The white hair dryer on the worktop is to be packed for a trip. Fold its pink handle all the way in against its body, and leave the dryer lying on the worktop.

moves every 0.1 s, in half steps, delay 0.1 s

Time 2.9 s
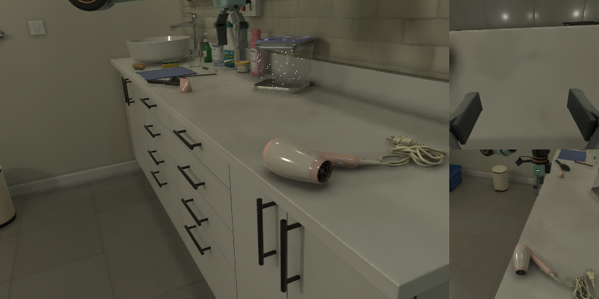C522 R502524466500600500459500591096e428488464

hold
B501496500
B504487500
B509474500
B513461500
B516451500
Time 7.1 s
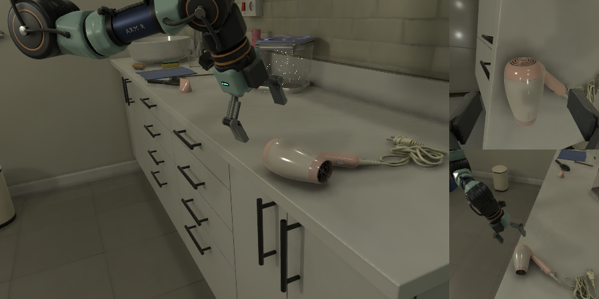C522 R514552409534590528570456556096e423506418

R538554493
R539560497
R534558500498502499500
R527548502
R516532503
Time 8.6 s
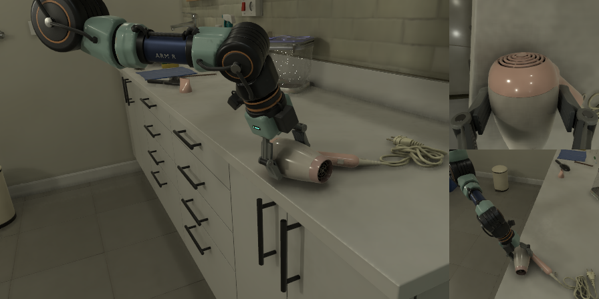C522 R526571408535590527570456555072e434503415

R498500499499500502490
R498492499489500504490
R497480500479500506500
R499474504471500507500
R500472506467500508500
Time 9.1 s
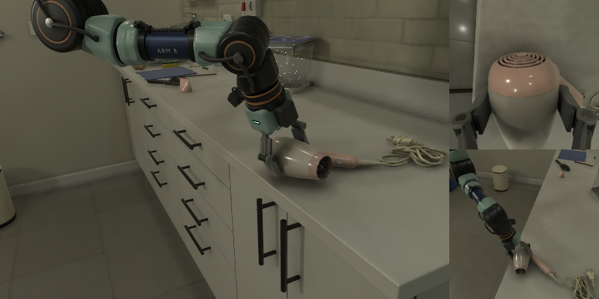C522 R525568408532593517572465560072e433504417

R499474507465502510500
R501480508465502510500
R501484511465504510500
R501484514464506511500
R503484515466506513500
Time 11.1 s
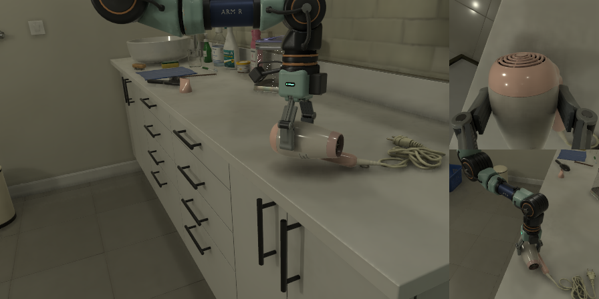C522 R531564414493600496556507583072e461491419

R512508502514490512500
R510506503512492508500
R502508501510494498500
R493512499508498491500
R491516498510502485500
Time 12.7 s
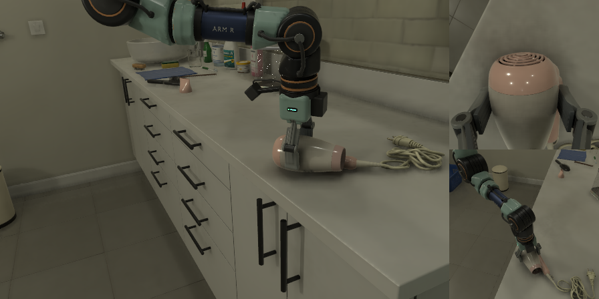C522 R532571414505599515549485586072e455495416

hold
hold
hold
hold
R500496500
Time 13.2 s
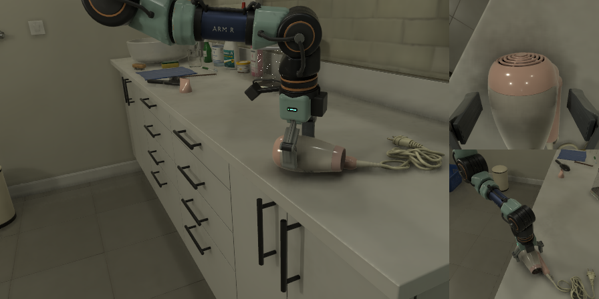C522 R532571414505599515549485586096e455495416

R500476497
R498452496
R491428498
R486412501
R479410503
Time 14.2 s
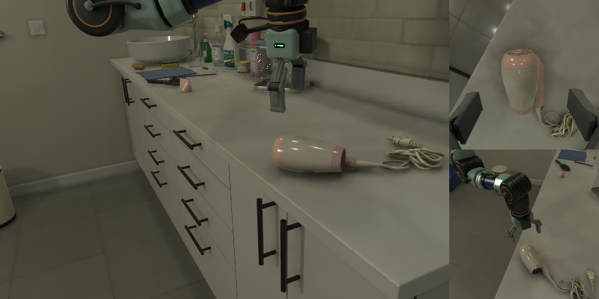C522 R527544414505599515549485586096e449498416

hold
R500500500
hold
hold
hold
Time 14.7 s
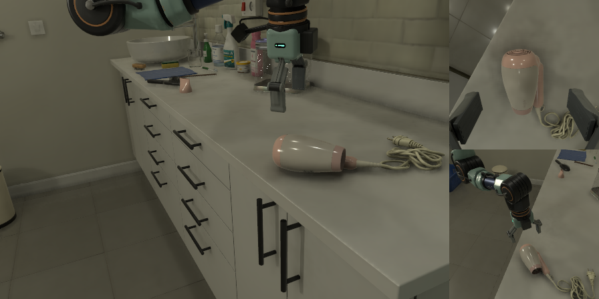C522 R527544414505599515549485586096e449498416

hold
hold
hold
hold
hold
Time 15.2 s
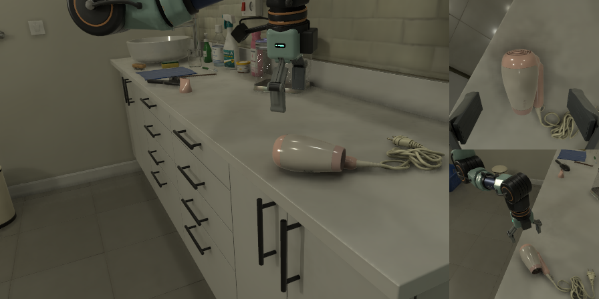C522 R527544414505599515549485586096e449498416

done
